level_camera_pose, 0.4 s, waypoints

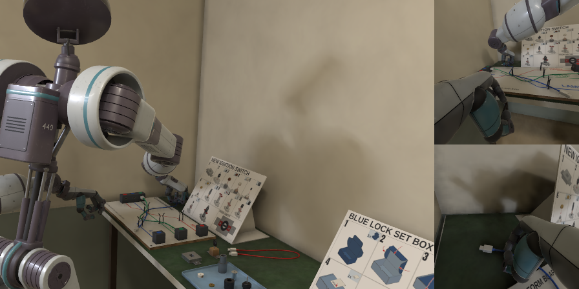R -153 679 2120, 4 97 24, 99 -1 -15, 0, tips 24 48 133, 29 63 135, 9 56 79. L -470 651 1793, 50 86 -8, -46 19 -87, 10, tips 24 -37 134, 26 -79 135, 8 -54 93. Base. Camera 1481, 1 17 99, 100 -6 0
R462670780504597524599499485000t500500500i500500500m500500500 L383663698550586492454519413010t500500500i500500500m500500500 B500500500

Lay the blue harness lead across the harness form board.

R462672780505597525599499485000t502510495i502489493m500500499 Lt500499499
